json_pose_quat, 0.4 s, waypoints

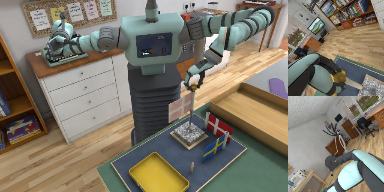R 400 -359 449, 72 69 -9, 68 -72 -11, 81, tips 13 -10 103, 18 89 104, 3 90 105. L 472 99 281, 0 0 -100, -14 99 0, 21, tips 12 -22 104, 20 -57 106, 5 -56 105. Base. Camera 1079 -129 689, -82 4 -57, 10 99 -6
{"right": {"position": [0.400, -0.359, 0.449], "rotation": [0.288, -0.700, -0.236, -0.609], "gripper": 0.081, "thumb": [0.013, -0.010, 0.103], "index": [0.018, 0.089, 0.104], "middle": [0.003, 0.090, 0.105]}, "left": {"position": [0.472, 0.099, 0.281], "rotation": [0.000, 0.073, -0.997, 0.000], "gripper": 0.021, "thumb": [0.012, -0.022, 0.104], "index": [0.020, -0.057, 0.106], "middle": [0.005, -0.056, 0.105]}, "base": [0.000, 0.000, 0.000]}

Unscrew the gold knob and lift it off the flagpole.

{"right": {"position": [0.400, -0.358, 0.449], "rotation": [0.287, -0.700, -0.237, -0.609]}, "left": {"position": [0.472, 0.100, 0.282], "rotation": [0.001, -0.208, -0.978, -0.001], "gripper": 0.032, "thumb": [0.013, -0.018, 0.105], "index": [0.019, -0.062, 0.105], "middle": [0.006, -0.063, 0.105]}}
